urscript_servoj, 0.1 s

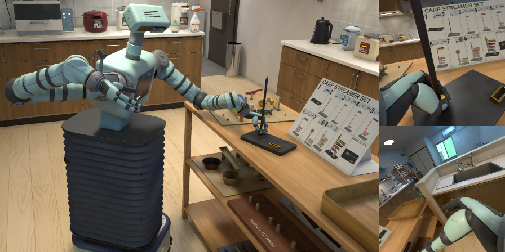R joints -65 52 100 131 128 -56 99, 297 -480 342, 72 57 -39, 53 -82 -21, 81, tips 13 -10 103, 18 89 104, 3 90 105. L joints 54 26 -31 96 35 -101 136, 655 111 37, 45 -40 -80, -67 -74 0, 1, tips 15 -31 102, 18 -38 102, 6 -50 105. Torso joints 167. Base. Camera 748 -1522 732, -24 89 -39, 96 27 3
servoj([-1.1356, 0.9156, 1.7528, 2.2834, 2.2320, -0.9813, 1.7303]) # right
rq_move(0) # right
set_thumb([0.013, -0.010, 0.103]) # right
set_index([0.018, 0.089, 0.104]) # right
set_middle([0.003, 0.090, 0.105]) # right
servoj([0.9341, 0.4486, -0.5433, 1.6736, 0.6024, -1.7644, 2.3657]) # left
rq_move(253) # left
set_thumb([0.015, -0.031, 0.102]) # left
set_index([0.018, -0.038, 0.102]) # left
set_middle([0.006, -0.050, 0.105]) # left
set_torso([0.167])
set_base([0.000, 0.000, 0.0000])

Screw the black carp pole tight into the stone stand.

servoj([-1.1376, 0.9130, 1.7584, 2.2881, 2.2332, -0.9817, 1.7336]) # right
servoj([0.9236, 0.4571, -0.5332, 1.6930, 0.6143, -1.7705, 2.3639]) # left
rq_move(255) # left
set_thumb([0.013, -0.056, 0.089]) # left
set_index([0.016, -0.030, 0.098]) # left
set_middle([0.004, -0.029, 0.094]) # left
